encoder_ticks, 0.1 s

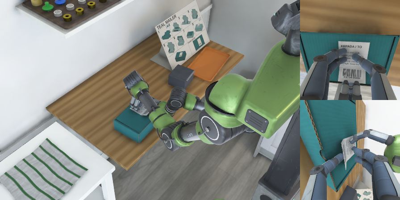R joints -34 8 100 -8 -90 23, 590 42 987, 85 15 -50, 49 9 86, 24, tips 0 -23 145, 12 18 146, -12 18 147. L joints -11 30 75 32 -87 109, 656 59 972, 9 9 -99, 12 -99 -8, 12, tips 0 14 144, 12 -16 147, -12 -14 147. Torso joints 716. Base. Camera -238 852 2221, 50 -49 -71, -70 -71 0
1665,2138,3185,1957,1028,2306,24,0,-23,145,12,18,146,-12,18,147,1917,2386,2897,2412,1053,3292,12,0,14,144,12,-16,147,-12,-14,147,716,0,0,2048

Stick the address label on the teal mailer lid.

1664,2137,3194,1960,1007,2305,21,0,-20,145,12,18,146,-12,18,147,1917,2381,2877,2410,1068,3282,40,0,34,149,12,-16,146,-12,-30,151,715,0,0,2048
